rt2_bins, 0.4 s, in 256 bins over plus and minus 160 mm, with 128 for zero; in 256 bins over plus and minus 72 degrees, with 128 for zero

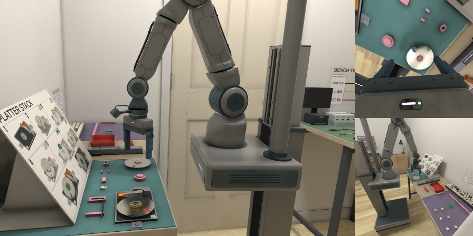R 380 37 66, 0 1 -100, 66 -75 -1, 110. Base. Camera 336 955 391, -10 -97 -22, -100 9 4

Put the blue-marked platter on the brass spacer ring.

0 128 112 118 128 128 106 1 128 128 128
